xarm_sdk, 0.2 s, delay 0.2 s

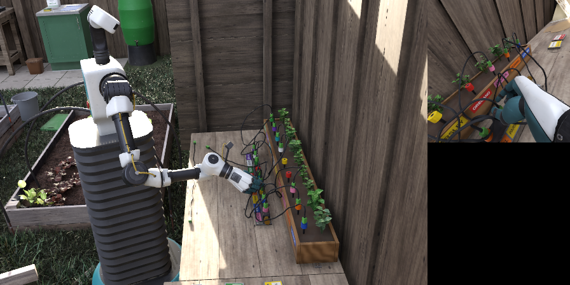R 489 -510 88, 85 6 -53, 7 -100 0, 4, tips 14 33 124, 16 60 125, 6 44 74, -10 40 66, -22 39 60. Base. Camera -161 -1841 1066, 29 84 -47, 93 -35 -6
arm.set_servo_cartesian([489.1, -509.5, 88.5, 179.8, -58.1, 4.2])
arm.set_gripper_position(39)
arm.move_thumb(14.4, 32.6, 124.0)
arm.move_index(15.6, 60.3, 125.1)
arm.move_middle(6.2, 43.8, 74.1)
arm.move_ring(-10.0, 40.3, 65.8)
arm.move_little(-21.5, 39.1, 60.0)
base.move(0.0, 0.0, 0.0)

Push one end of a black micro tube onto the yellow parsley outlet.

arm.set_servo_cartesian([489.2, -509.3, 88.3, 179.9, -58.1, 4.1])
arm.set_gripper_position(0)
arm.move_thumb(15.0, 37.6, 123.9)
arm.move_index(16.3, 53.9, 125.2)
arm.move_middle(6.1, 43.7, 73.3)
arm.move_ring(-10.1, 40.4, 65.7)
arm.move_little(-21.4, 39.2, 60.1)
base.move(0.0, 0.1, 0.0)
